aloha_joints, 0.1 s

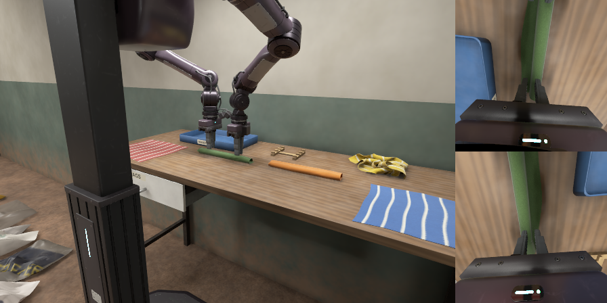R joints 61 17 -101 70 -62 -19 50, 451 -70 887, 0 0 -100, 100 1 0, 15. L joints 62 18 -101 72 -62 -19 52, 450 75 892, 0 0 -100, -100 -1 0, 15. Torso joints 945. Base. Camera -459 -627 1202, 80 54 -28, 56 -83 0
[1.084, 0.322, -1.771, 1.248, -1.079, -0.325, 0.900, 0.14, 1.069, 0.299, -1.761, 1.216, -1.080, -0.335, 0.872, 0.14, 0.945, 0.000, 0.000, 0.000]

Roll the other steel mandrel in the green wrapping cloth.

[1.081, 0.356, -1.766, 1.324, -1.092, -0.355, 0.936, 0.14, 1.065, 0.299, -1.765, 1.214, -1.073, -0.338, 0.870, 0.14, 0.945, 0.000, 0.000, 0.000]
